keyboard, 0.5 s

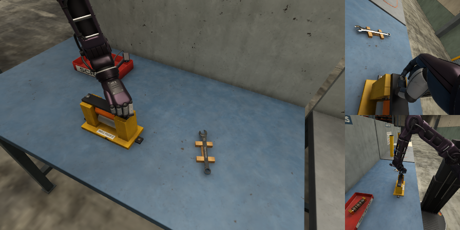R -120 451 428, 1 100 1, 58 0 -81, 2, tips 14 28 90, 15 49 91, 6 37 57, -8 34 52, -17 33 46. Base. Camera 573, 4 72 69, 100 -5 0

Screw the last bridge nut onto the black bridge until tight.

> a1 f1 w2 e59 x2 thumb 0 2 0 middle 0 0 -3 ring 0 1 -2 little -1 1 -3
